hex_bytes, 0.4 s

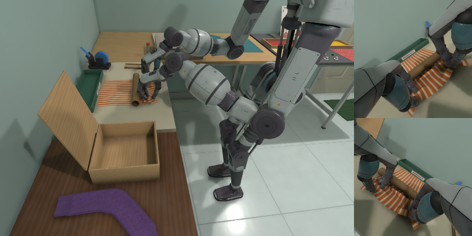R -119 561 1018, -7 99 -9, -95 -9 -29, 0, tips 18 49 154, 26 61 154, 6 59 154. L -110 581 868, -8 99 8, 100 9 -5, 13, tips 22 -36 154, 30 -67 156, 6 -73 155. Base. Camera 1384, 4 64 77, 100 -6 0

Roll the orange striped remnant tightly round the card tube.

800800800800800800FFF8008008008008008008008008007F97C7801800800800FFF8077B57FC8008327F780084E801800800800
